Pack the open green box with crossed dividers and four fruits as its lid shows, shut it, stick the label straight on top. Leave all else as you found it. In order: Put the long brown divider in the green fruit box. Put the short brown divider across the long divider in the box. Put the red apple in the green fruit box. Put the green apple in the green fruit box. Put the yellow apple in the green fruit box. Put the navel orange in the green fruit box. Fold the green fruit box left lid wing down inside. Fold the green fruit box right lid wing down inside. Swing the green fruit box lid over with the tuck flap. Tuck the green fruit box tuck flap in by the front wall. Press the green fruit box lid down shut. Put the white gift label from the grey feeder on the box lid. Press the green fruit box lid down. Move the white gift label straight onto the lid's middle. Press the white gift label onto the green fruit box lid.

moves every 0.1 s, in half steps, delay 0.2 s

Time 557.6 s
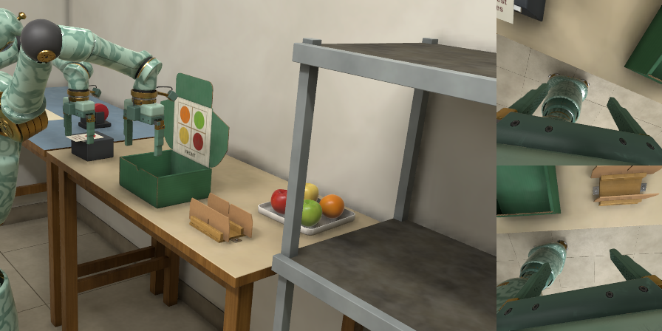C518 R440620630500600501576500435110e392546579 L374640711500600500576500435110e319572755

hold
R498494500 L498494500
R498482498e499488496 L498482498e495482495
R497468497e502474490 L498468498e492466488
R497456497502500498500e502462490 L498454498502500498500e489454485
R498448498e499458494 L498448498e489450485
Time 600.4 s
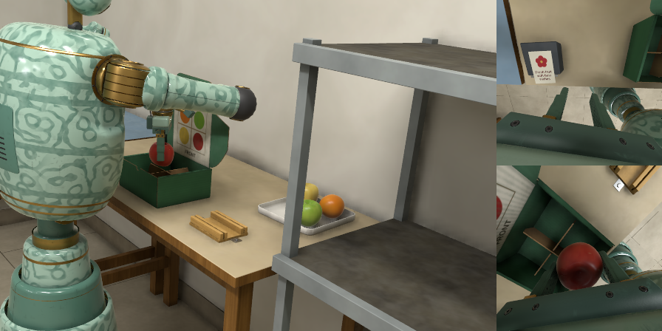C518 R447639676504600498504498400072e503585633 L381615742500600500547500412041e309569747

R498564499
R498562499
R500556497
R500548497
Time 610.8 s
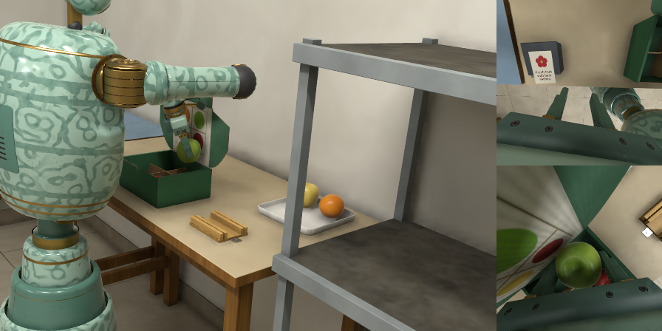C518 R467638692534593513517507402073e502571638 L381615742500600500547500412041e310569747

hold
hold
R506514499
R510532500
R508548499e496520502
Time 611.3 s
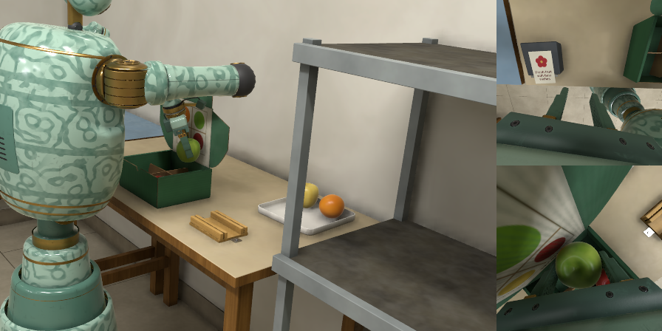C518 R467638692534593513517507402073e501570639 L381615742500600501547500412041e310569747

R501558498e493520507
R498562499e492524509
R498562499e489522512
R498554499e490520510
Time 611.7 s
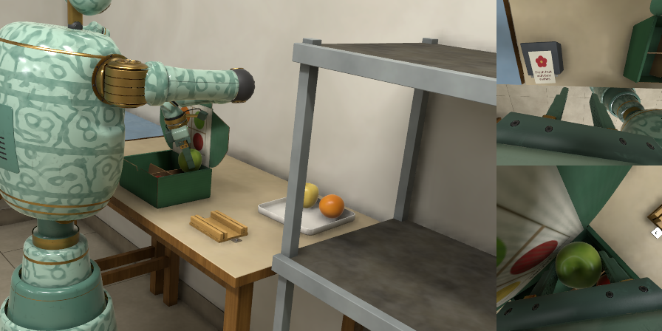C518 R468648692534593513517507402073e501574639 L381615742500600500547500412041e309568747

R500546497
R498534499
R498524499
R498510499
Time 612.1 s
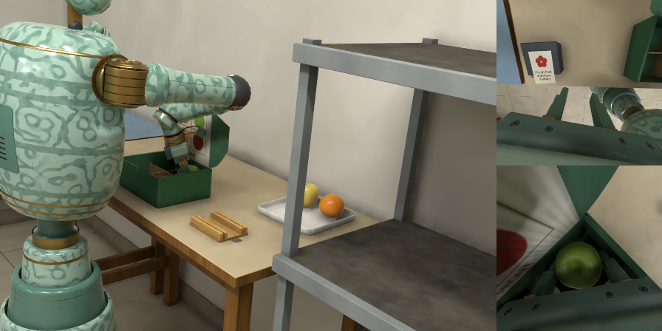C518 R468659692534593513517507402073e499579641 L381615742500600500547500412041e310569747

hold
R500498497
hold
hold
R500498500
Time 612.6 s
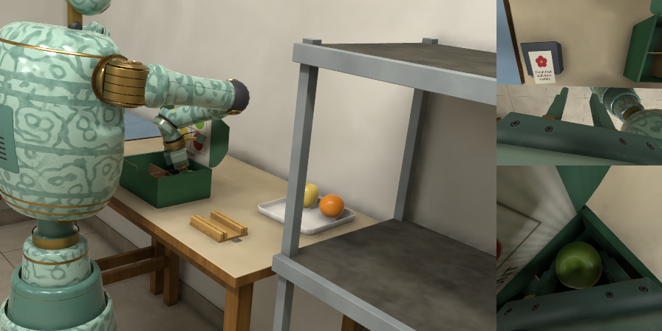C518 R468664692534593513517507402073e498582642 L381615742500600500547500412041e309569747

R500498500500500500510
R500498500500500500506
hold
hold
R498488499
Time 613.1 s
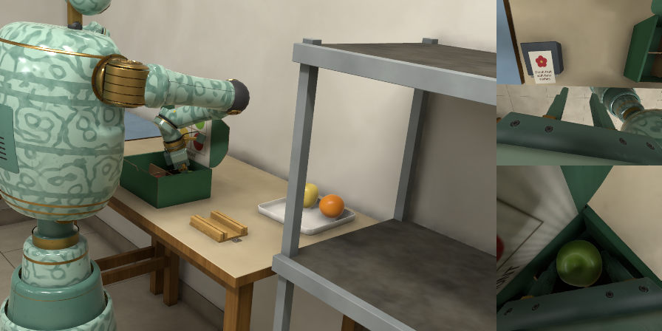C518 R468664692534593513517507402079e498582642 L381615742500600500547500412041e309569747

R498468499
R500444500
R500422500
R504414491500500503500
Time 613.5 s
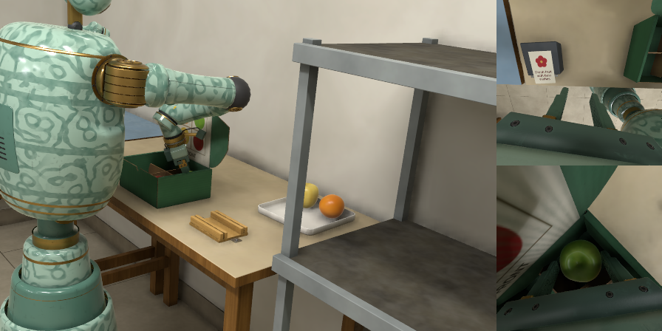C518 R468659692534593513517508402079e499579641 L381615742500600500547500412041e309569747

R509416472500500507500
R519430448501500513500
R530446426500502517500e551480399
R539460413498502520500
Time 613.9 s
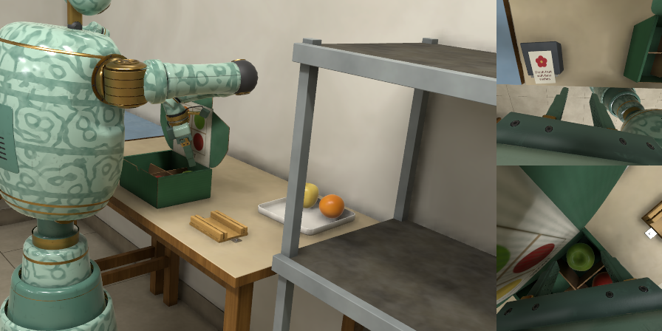C518 R469641688530594514517509402079e503567637 L381615742500600500547500412041e309569747

R545470407495502521500
R551476409492502521500
R557482411489504519500
R567488415487504515500
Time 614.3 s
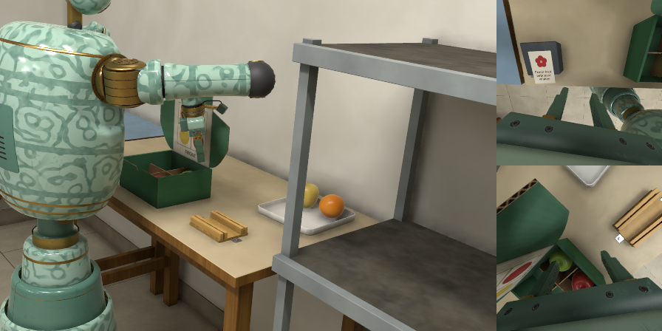C518 R478633669516598512514510402079e513564611 L381615742500600500547500412041e309568747

R574492422485504514500
R582500452489502509503
R593512496496502502500
R600522528501502496503
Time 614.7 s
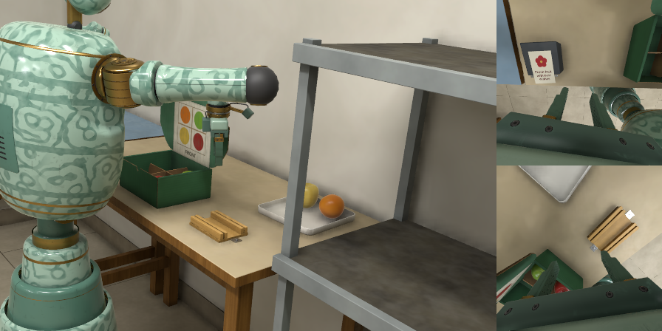C518 R492630652504600504511503401080e513563585 L381615742500600500547500412041e309568747

R598524544501500491500
R598524549502498490503
R596524547505498489500
R596524547507500490503
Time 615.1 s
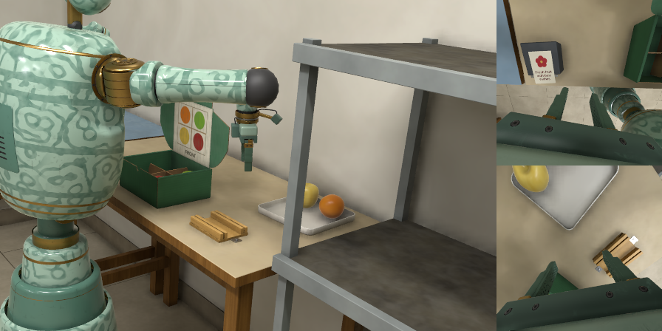C518 R514634658507600504511503401088e514564584 L381615742500600501547500412041e309568747

R598524549505500489500
R598524549505500489503
R598526549505500489500
R596526547505500489503
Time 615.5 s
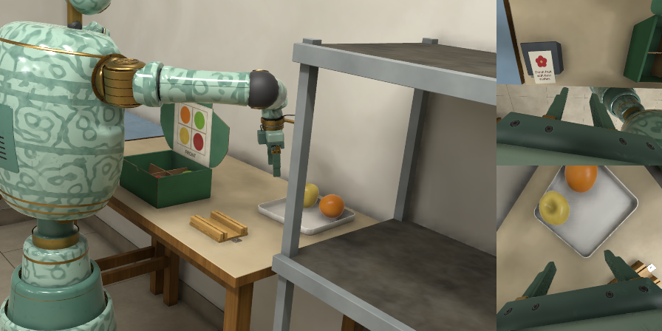C518 R535639669513599507512506401094e514567594 L381615742500600501547500412041e309568747

R594524546505498489500
R580520539504498491500
R558514528503500492500
R533508516
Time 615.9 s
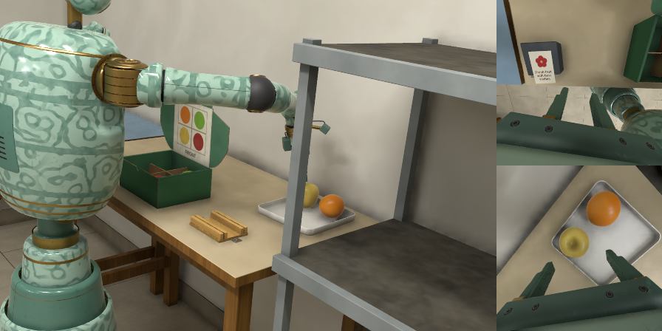C518 R555644679519598511513508401097e513572609 L381615742500600501547500412041e309568747

R514504505
hold
hold
R500500500
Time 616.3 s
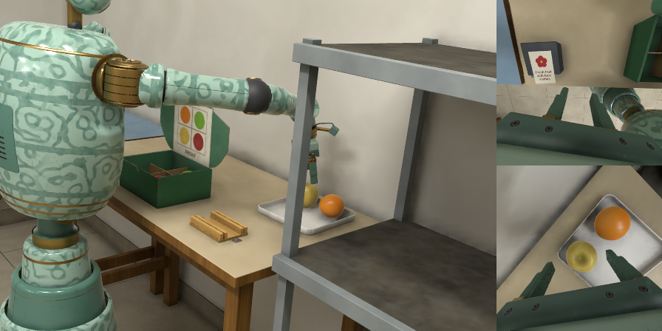C518 R562646682521597512513509401097e511576617 L381615742500600501547500412041e309568747

hold
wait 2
R497516500499500502500
R495532504498500503500
R494546505499500504500
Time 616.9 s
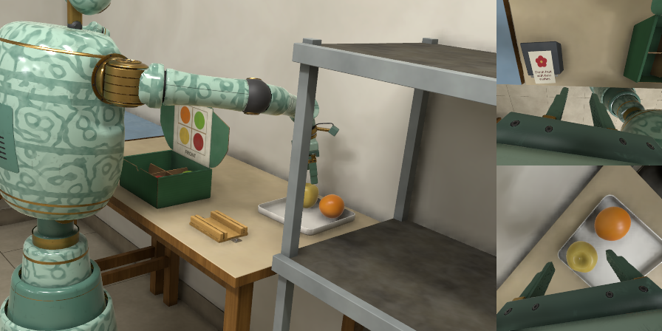C518 R562646682522597512513509401097e511576617 L381615742500600500547500412041e309568747

R498552503498500503495
R497552500499500502500
R498546499500500500494
R501534498
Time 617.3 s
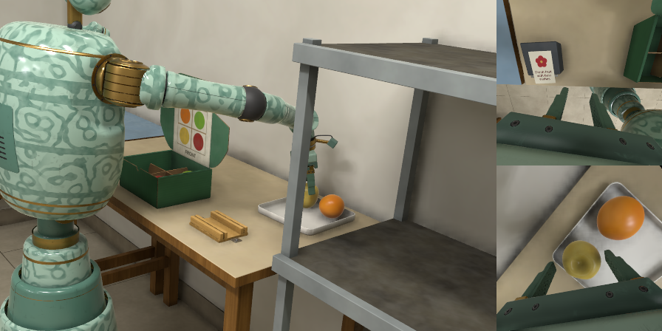C518 R561657683518598510513508401092e509582622 L381615742500600501547500412041e309568747

R500522500
R498510499
R498502499
hold
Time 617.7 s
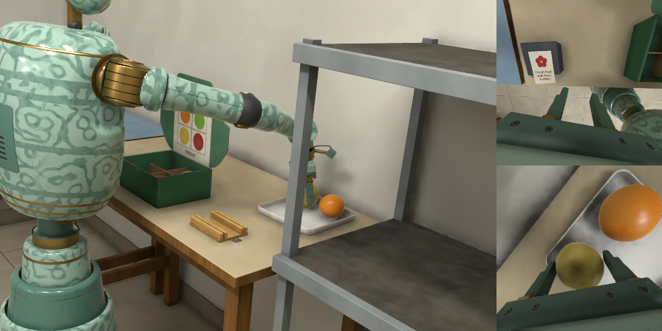C518 R561664683519598510513508401085e506587625 L381615742500600500547500412041e309568747

R500498500500500500495
hold
hold
R498498499500500500495
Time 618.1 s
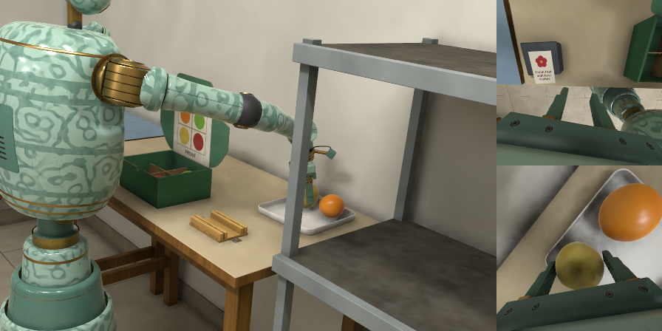C518 R561664683519598510513508401080e506587625 L381615742500600500547500412041e309568747

hold
R500500500500500500495
hold
R500500500500500500495
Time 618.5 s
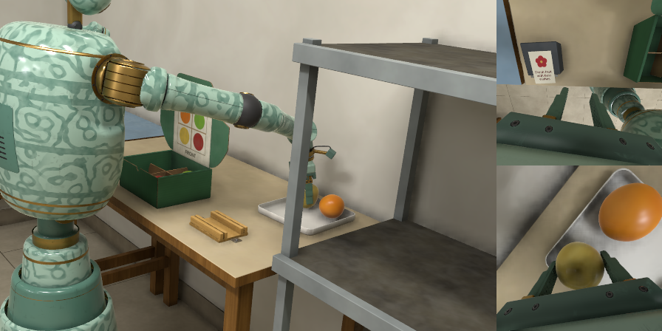C518 R561664683519598510513508401077e506587625 L381615742500600500547500412041e309568747

R500500500500500500504
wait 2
R500478500
R500454500
R501426498
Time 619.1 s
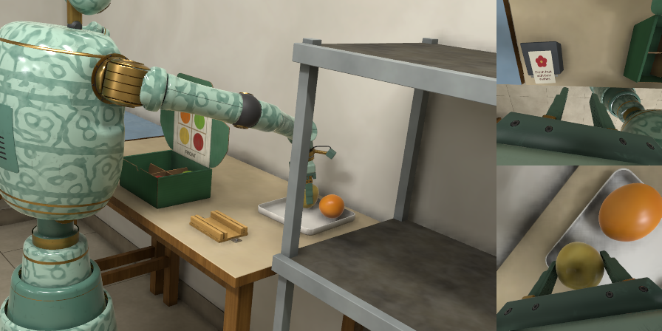C518 R561664683519598510513508401077e506587625 L381615742500600500547500412041e309568747

R495408497
R481408489
R459420479499500504500
R433450463498500506500
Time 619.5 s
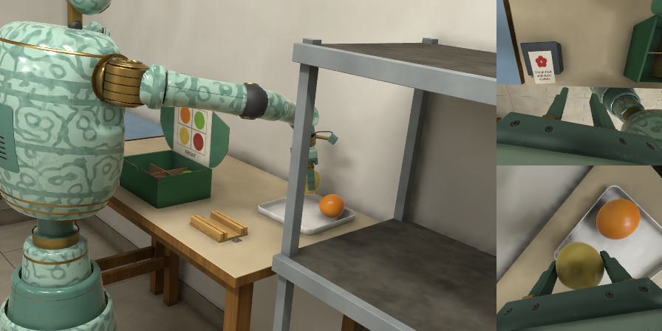C518 R561650683519598510513508401077e510578620 L381615742500600500547500412041e309568747

R411478453497502508500
R403494447496502509500
R400496447496500509500
R398496446496500509500
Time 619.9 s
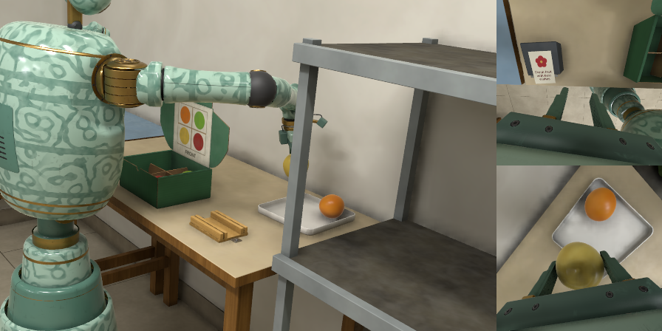C518 R547639676516598509512507401077e514568605 L381615742500600500547500412041e309568747

R398498446494500508500
R400498447494502508500
R400498447496502509500
R400498447496500509500
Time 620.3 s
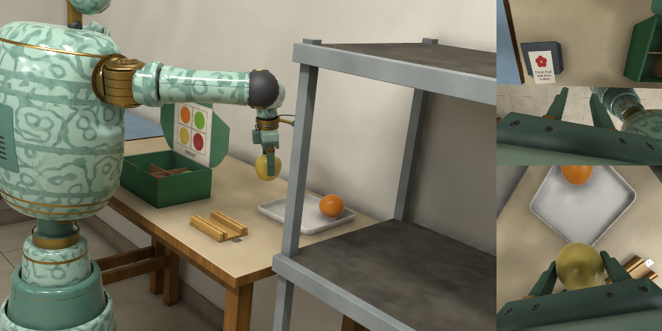C518 R525638664511599506512505401077e514566591 L381615742500600500547500412041e309568747

R399498449496500509500
R398498461497502508500
R396498478497502505500
R399498515
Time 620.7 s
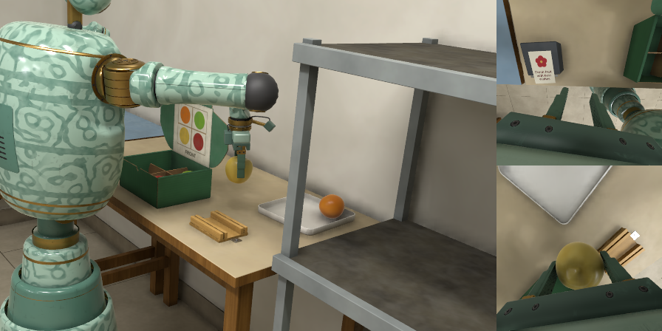C518 R504638653505600503511503401077e513566583 L381615742500600500547500412041e309568747

R405498549502502501500
R408496565503502500500
R409496568503502500500
R412498568504502498500
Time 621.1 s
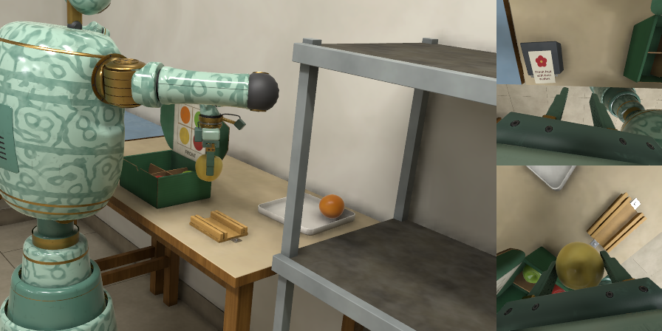C518 R482638656503600502509502400077e514568593 L381615742500600501547500412041e309568747

R412498568504502498500
R410496569504502498500
R410496569504502498500
R410498569504502498500
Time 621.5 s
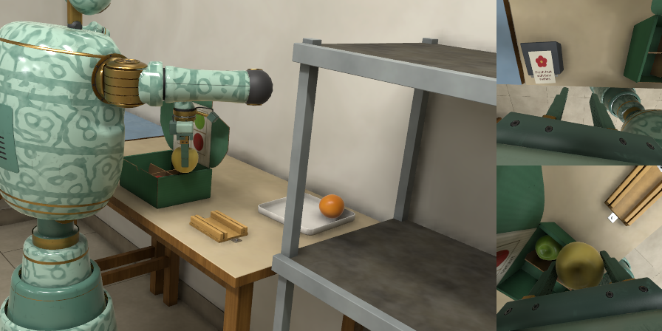C518 R464638671506600504508503400077e511570619 L381615742500600501547501412041e310568747

R412496568506502499500
R413496566506500499500
R418496562504500498500
R434496549
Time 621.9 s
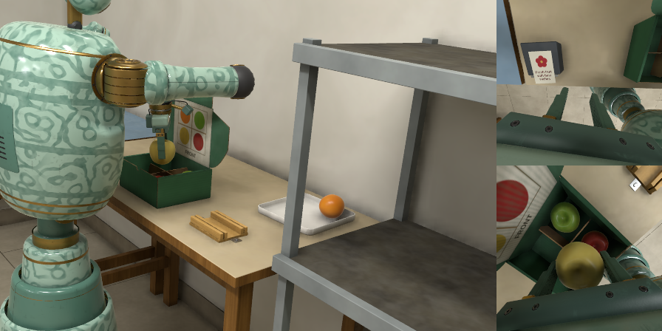C518 R445638686508600506506505400077e499571642 L381615742500600501547500412041e310568747

R456496532503502500500
R477498516
hold
hold
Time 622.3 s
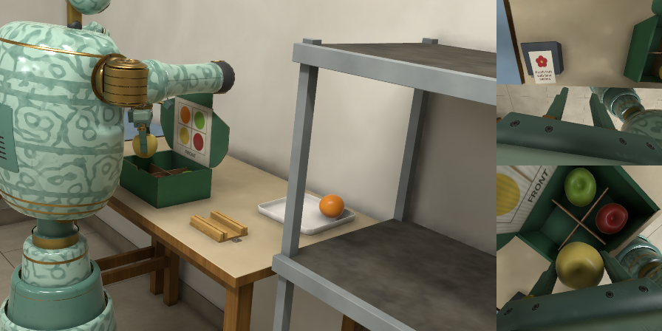C518 R431638697510599507505507400077e487571655 L380615742500600500547500412041e310568747

hold
hold
R501512498500494500500
R505530496498488499500
R505546496
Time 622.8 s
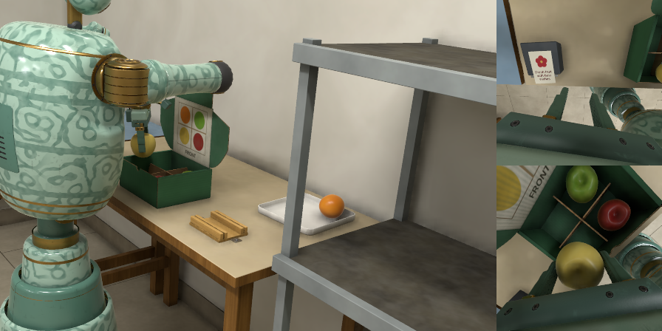C518 R430638697510599508505507400077e486572656 L381615742500600500547500412041e309568747

R501556498
R498562499
R498560499
R500554497
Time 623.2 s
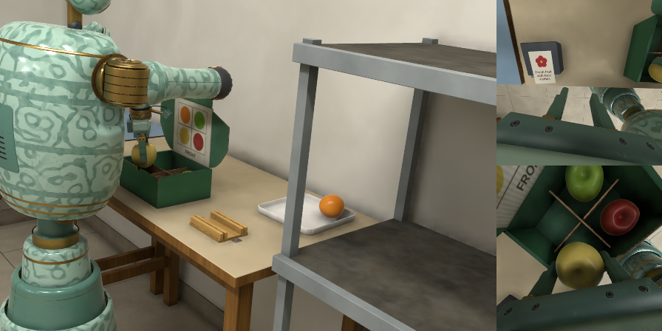C518 R431648697510599507510506401077e485577656 L381615742500600500547500412041e309568747

R500546497
R501534498
R500522500e500522497
hold
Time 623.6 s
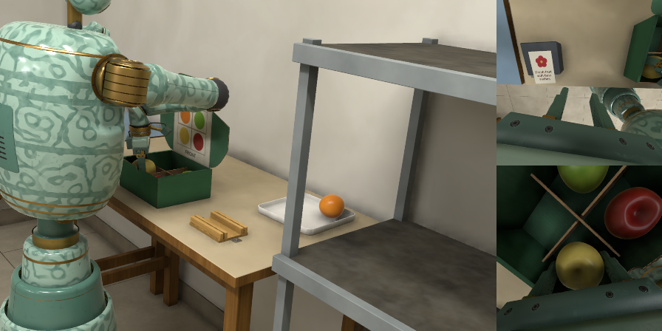C518 R431659697510599507510506401077e484585655 L381615742500600500547500412041e309568747

R500500500
hold
R500498497
R500500497500500500510
